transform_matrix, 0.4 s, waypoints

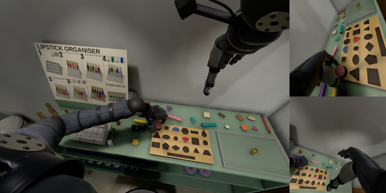R 440 -13 415, 0 0 -100, 100 0 0, 96, tips 15 -12 123, 21 106 124, 4 106 125, -13 107 122, -28 104 102. L 460 111 37, 0 0 -100, -77 64 0, 21, tips 15 -22 125, 15 -71 126, 7 -44 66, -10 -41 59, -22 -41 53. Base. Camera 121 32 642, 60 27 -75, 41 -91 0
right matrix: 0.000 1.000 0.000 0.440 1.000 0.000 0.000 -0.013 0.000 0.000 -1.000 0.415; gripper: 0.096; thumb: 0.015 -0.012 0.123; index: 0.021 0.106 0.124; middle: 0.004 0.106 0.125; ring: -0.013 0.107 0.122; little: -0.028 0.104 0.102
left matrix: -0.643 -0.766 0.000 0.460 -0.766 0.643 0.000 0.111 -0.001 0.000 -1.000 0.037; gripper: 0.021; thumb: 0.015 -0.022 0.125; index: 0.015 -0.071 0.126; middle: 0.007 -0.044 0.066; ring: -0.010 -0.041 0.059; little: -0.022 -0.041 0.053
base: 0.000 0.000 0.000

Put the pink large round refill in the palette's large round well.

right matrix: 0.000 1.000 0.000 0.441 1.000 0.000 0.000 -0.013 0.000 0.000 -1.000 0.415
left matrix: -0.650 -0.760 -0.004 0.454 -0.760 0.650 -0.001 0.109 0.003 0.002 -1.000 0.034; gripper: 0.006; thumb: 0.015 -0.029 0.124; index: 0.016 -0.063 0.125; middle: 0.007 -0.044 0.065; little: -0.021 -0.041 0.053
